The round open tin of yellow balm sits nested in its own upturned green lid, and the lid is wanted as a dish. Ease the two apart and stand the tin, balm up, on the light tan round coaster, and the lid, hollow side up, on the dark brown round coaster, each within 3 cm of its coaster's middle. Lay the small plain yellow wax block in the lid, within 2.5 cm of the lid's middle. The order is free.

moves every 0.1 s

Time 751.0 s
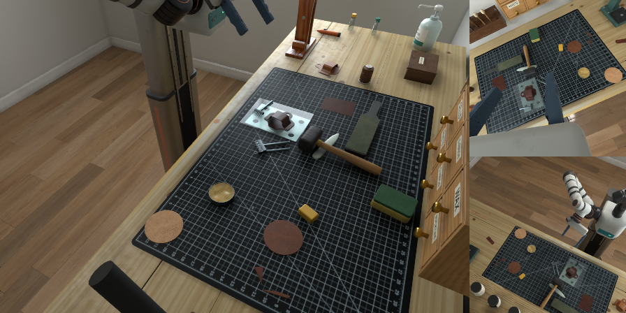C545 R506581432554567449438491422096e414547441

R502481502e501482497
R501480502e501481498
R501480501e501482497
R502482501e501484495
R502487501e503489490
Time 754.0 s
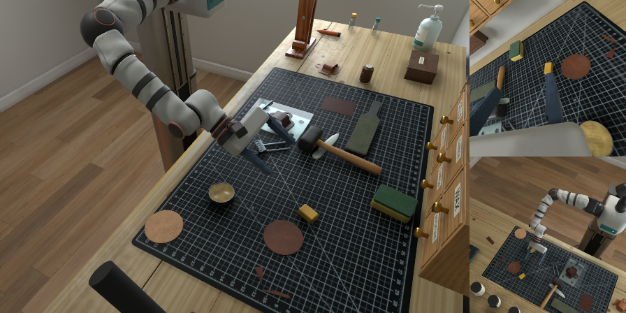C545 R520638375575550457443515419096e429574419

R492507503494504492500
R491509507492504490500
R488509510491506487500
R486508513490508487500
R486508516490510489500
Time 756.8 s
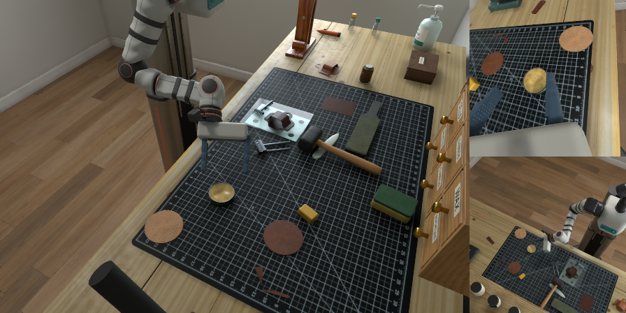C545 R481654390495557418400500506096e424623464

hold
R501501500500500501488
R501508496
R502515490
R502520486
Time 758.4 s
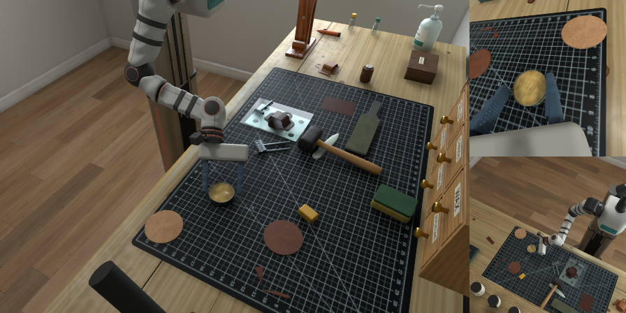C545 R482666382494558419400499507068e429624462

hold
hold
R501499501500500500495
hold
hold
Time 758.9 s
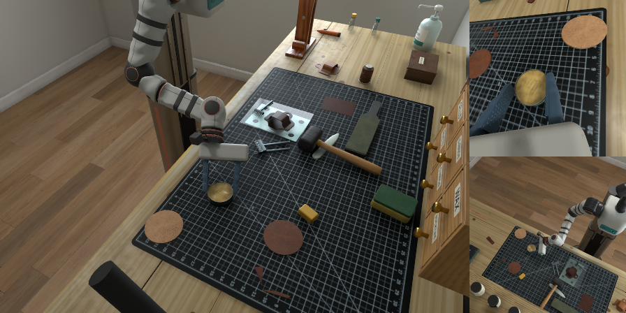C545 R482666382494558419400499506068e429624462

R500494500
R499488500499501500500
R495481497499504500500
R488476493500508500500
R479481488500512500500
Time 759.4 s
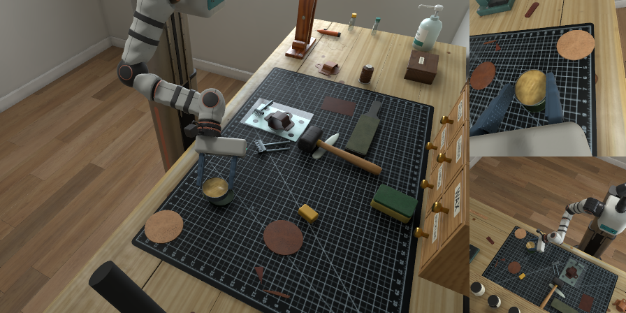C545 R478657380488558420401500515068e426621456

R472489484499516501500
R470494484499518501500
R471498485499518500500
R470499484499518500500
R469499484499518500500
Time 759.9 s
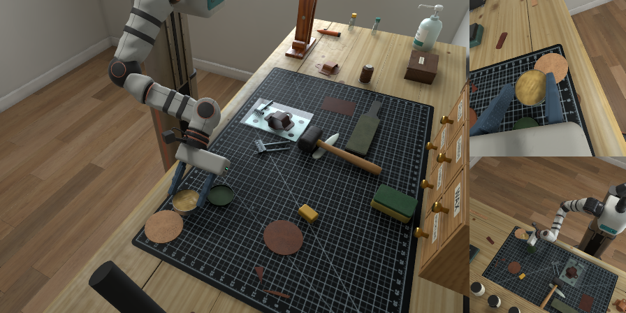C545 R461655370462558428412500547068e425614445

R472500486499515500500
R478500488499510500500
R488499494499505500500
hold
R500499501500500501500
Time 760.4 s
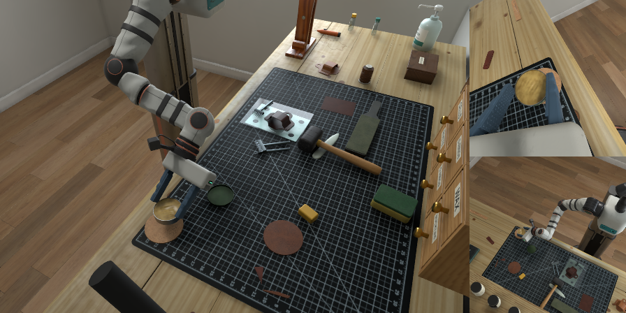C545 R453655366452557433419500558068e425610440

hold
hold
hold
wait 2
R500500501
hold
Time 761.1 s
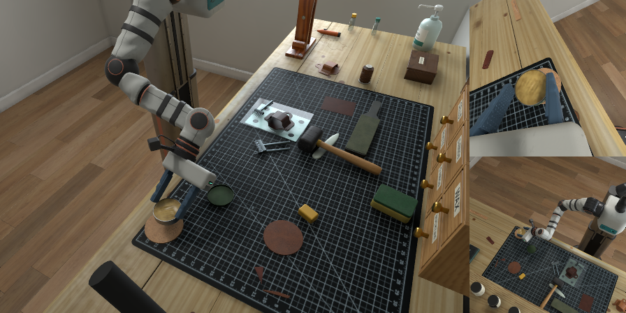C545 R452656365452557433419500558068e425610440

hold
hold
R496505498
R492512496500500499500
R492516496
R494516497
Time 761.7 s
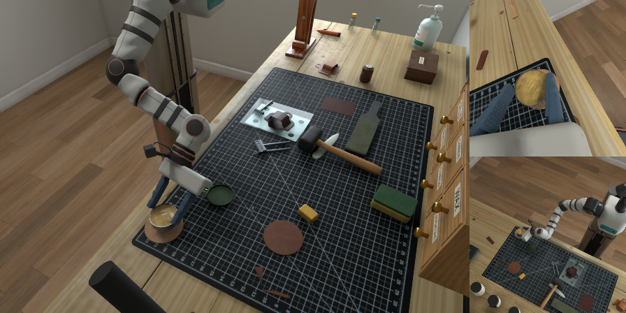C545 R449660364452558434419500558068e425611441

R498513499
R501509501
hold
R501501501
hold
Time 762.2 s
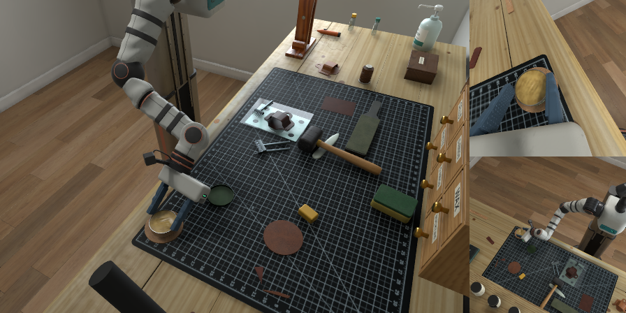C545 R449665363453558433419500558068e428614444

hold
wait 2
R500498501
R500498500
hold
R501499501
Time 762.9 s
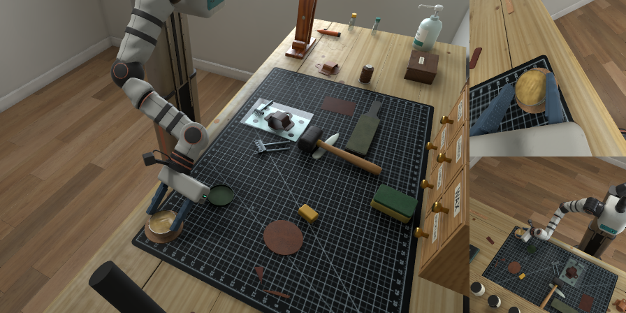C545 R449665363453558433419500558068e427614443

hold
hold
R500499501500500500518
hold
hold
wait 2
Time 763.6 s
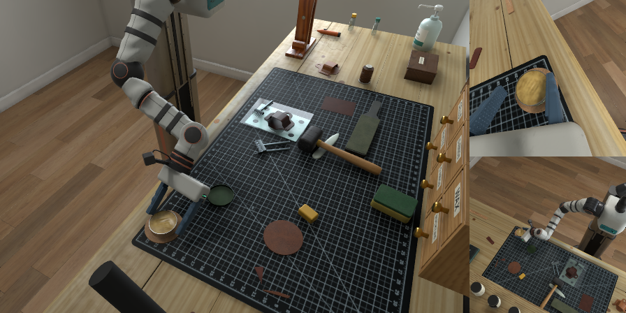C545 R449665363453558433419500558086e427614443

R501500501
hold
hold
R499492502
R499484504
R508480510501496500500
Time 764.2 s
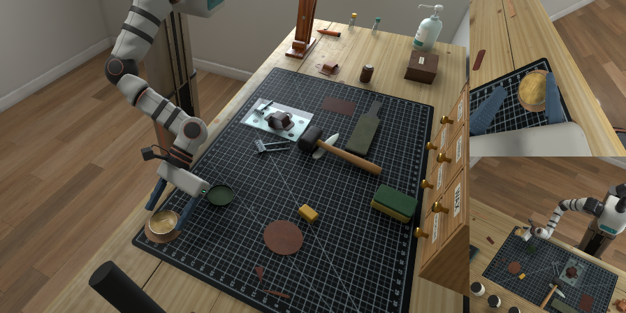C545 R449660364454558433418501557086e424611442

R520480517501492500500
R529486524501489500500
R535494528502487500500
R537499529502486500500
R537501529502485499500
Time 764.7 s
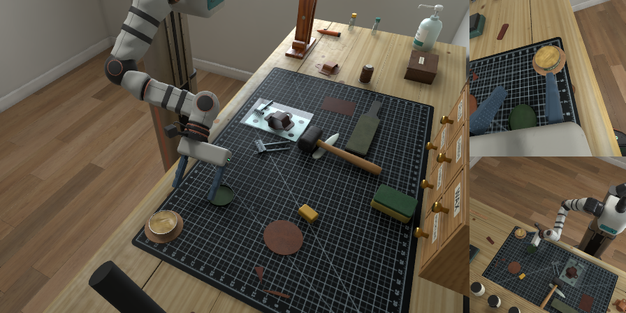C545 R466656378471560426407500536086e422613447

R537501530502485499500
R536500529502487499500
R529500523502490500500
R520501516501494500500
R511501508
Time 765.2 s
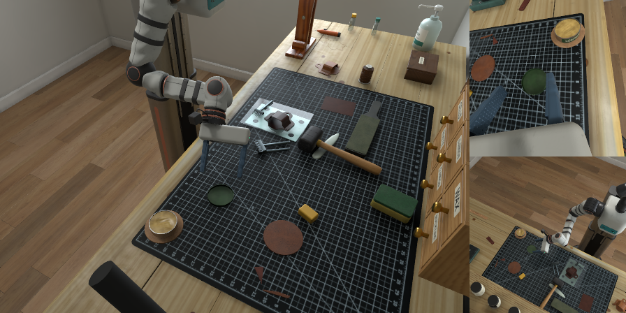C545 R481656390486562423402500518086e429625463

R504500502500499500500
hold
hold
hold
hold
R501501502
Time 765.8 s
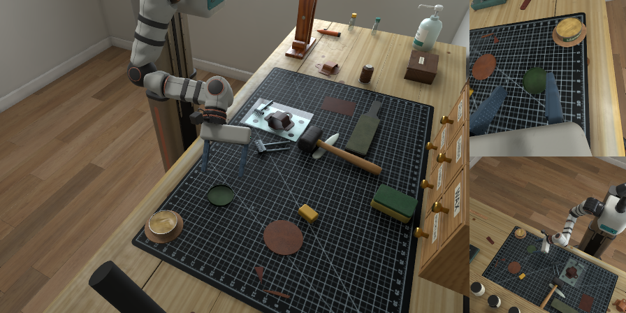C545 R481656390486562423401499517086e430626464

hold
hold
hold
R501508496
R501516490500500499500
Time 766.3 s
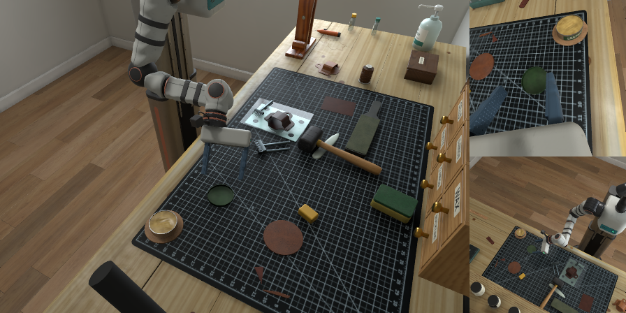C545 R481659389486562423402500517086e431626464

R501521487
R500523486
R500518490
R500510494
R500505498
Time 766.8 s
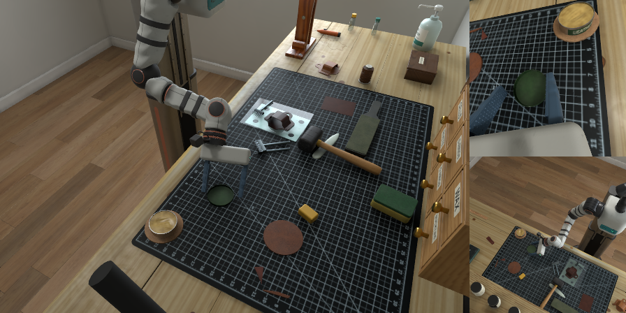C545 R481668383487563423402500517086e433626462

hold
hold
hold
R501499501500500500482
hold
hold
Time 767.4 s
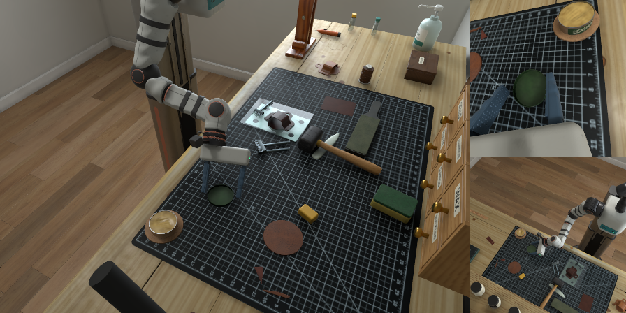C545 R481668383487563423401500517072e433626462

R500500501
hold
hold
R500500501500500500495
hold
hold
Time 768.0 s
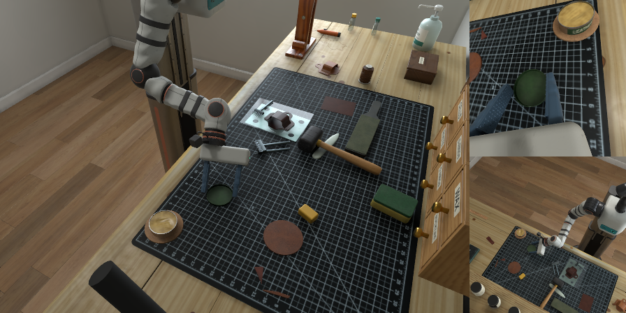C545 R481668383487563423401501517072e433626462

R501490500
R503479498500499500500
R514472489500494500500
R526472478499488501500
R535482471499484501500
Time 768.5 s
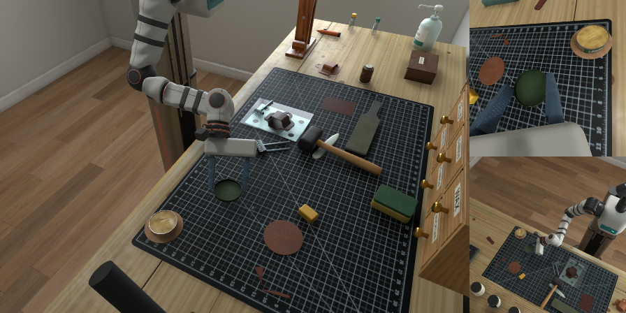C545 R488656376496562422400500504072e433623455

R539495468500482500500
R540501468500481499500
R539502469500481499500
R539502468500481499500
R539502468500482499500
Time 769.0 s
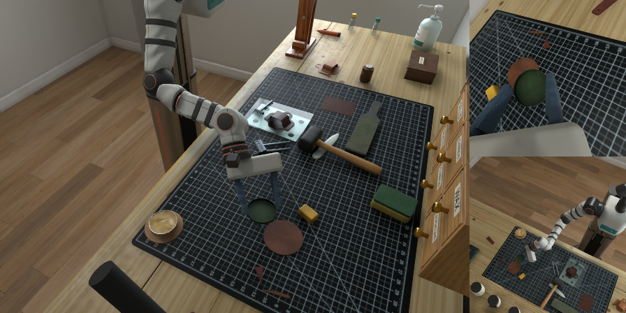C545 R510657357523563425405499470072e446622445

R533502474500486499500
R524501482500491500500
R512500492499495500500
hold
hold
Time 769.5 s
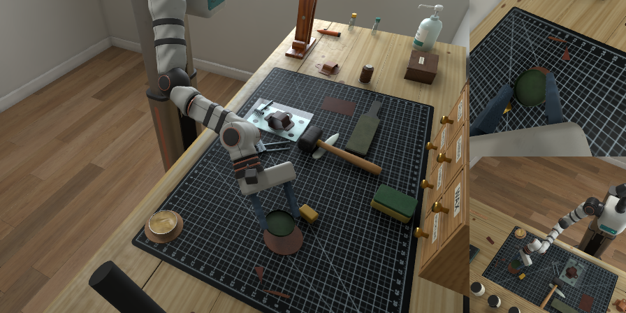C545 R519658350532562428409499459072e458620441

hold
hold
R501500501
R503503499
R506509495501500500500
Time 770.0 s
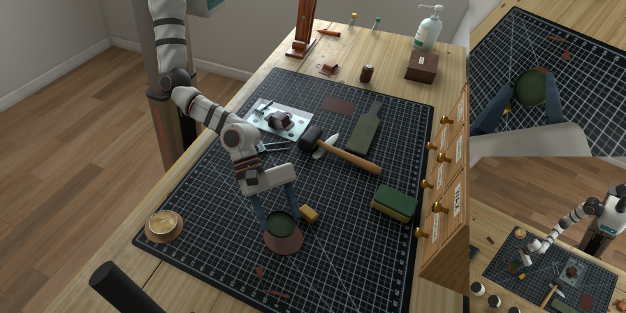C545 R519658350532562428409499459072e459620441

R507514494
R506516496
R504515498500500499500
R502511500
R500506502
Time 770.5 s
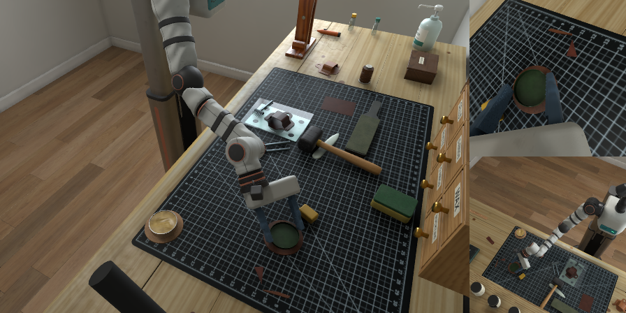C545 R522667347532563429409500459072e467619441

hold
R499500502
hold
hold
R499500501500500501512
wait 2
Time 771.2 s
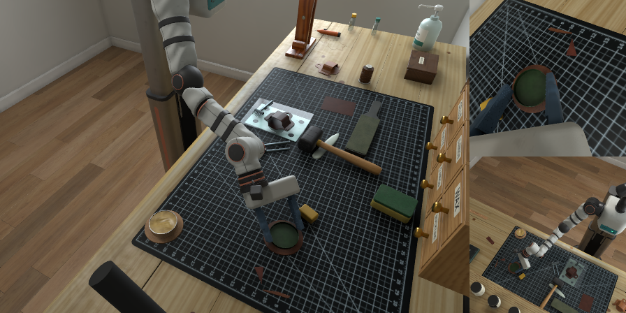C545 R522667347532563429409500459080e467619441

R500500501
hold
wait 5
R499499501
R499498501
R499498501
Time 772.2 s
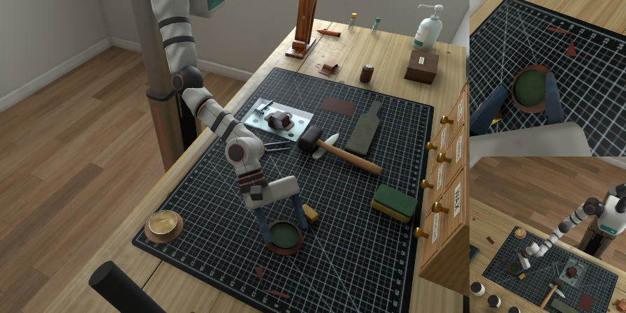C545 R522667347532563429409500459084e467619441

hold
hold
R498490500
R498480501500499499500
R507475513499494499500
R519474525498488499500
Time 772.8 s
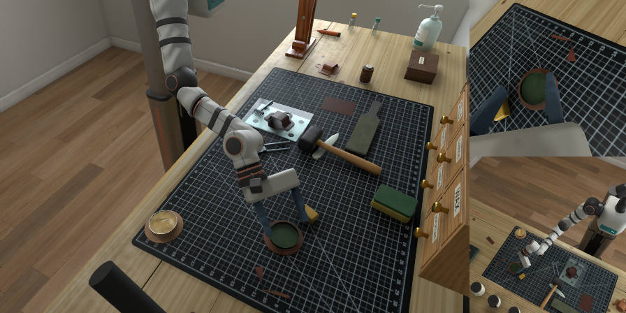C545 R523660349535562430411501455084e462620441

R527482534498484499500
R531492538498483499500
R527497533499487499500
R520499525499492499500
R510500514500496499500
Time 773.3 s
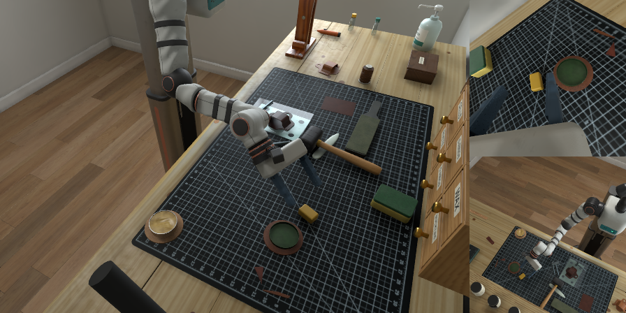C545 R536655366553559439424500435084e459624447

R503500505
hold
hold
R506506500500499500464
R512514498
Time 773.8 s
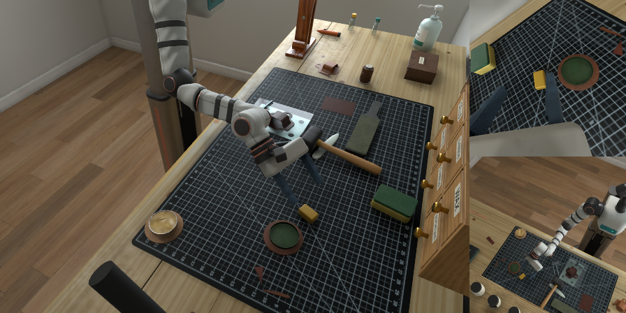C545 R538656367554559440425501433080e461624448

R514519496
R514520495499500500500
R510516496
R505510497
R501504499
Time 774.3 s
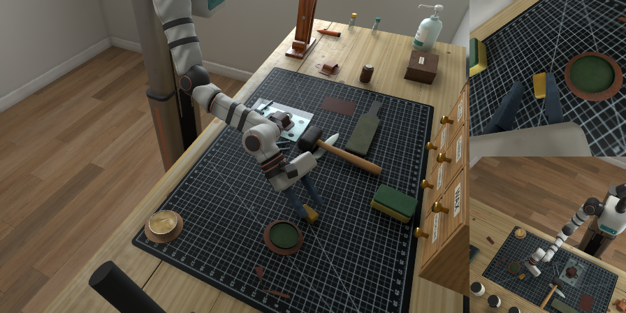C545 R544665364554559440425500433048e471622448

hold
R500499501
hold
hold
R499499501500500500476
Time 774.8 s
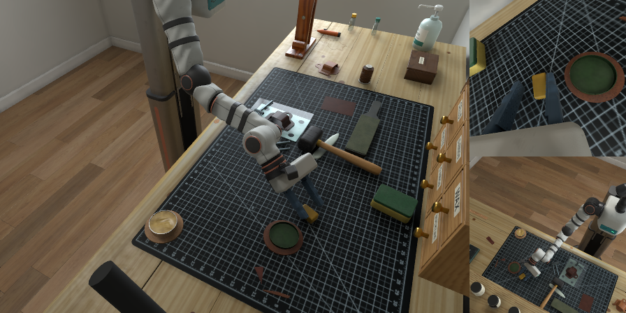C545 R545666363554559440426500433048e472622448

hold
hold
hold
hold
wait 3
R500493502
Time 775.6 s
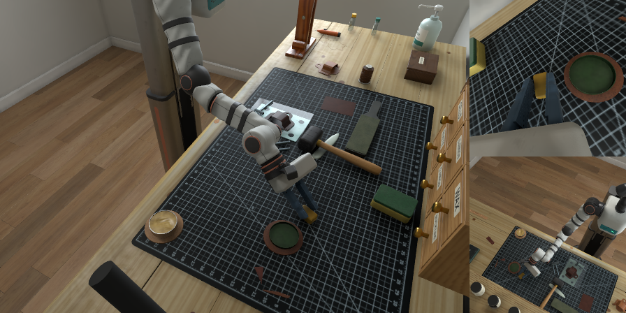C545 R544666363554559440426500433027e472622448

R499486501
R494478496500501500500
R487475490500503500500
R479481483500505500500
R474490478500506501500
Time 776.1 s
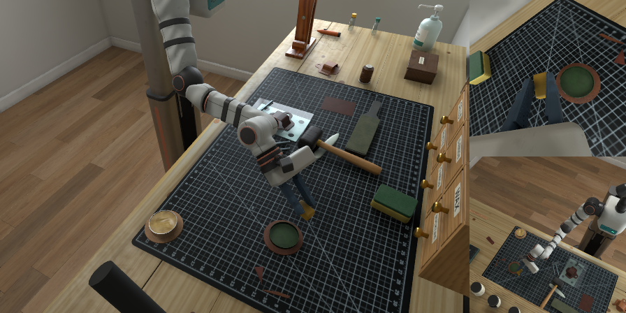C545 R540656360552559438424500436027e466621444

R477496481500505501500
R484499487500503500500
R492499495499502500500
R498499500
hold
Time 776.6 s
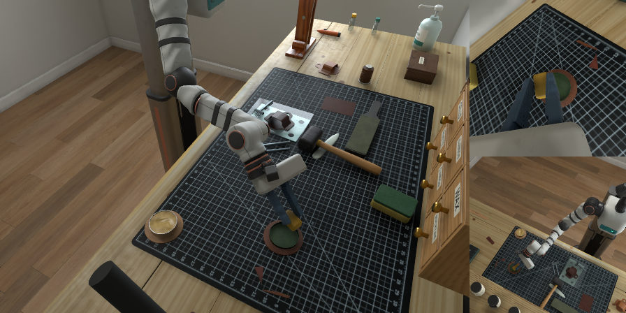C545 R531655352548559435419500441027e463620441

hold
R496505497
R492512494
R492516494
R494517496
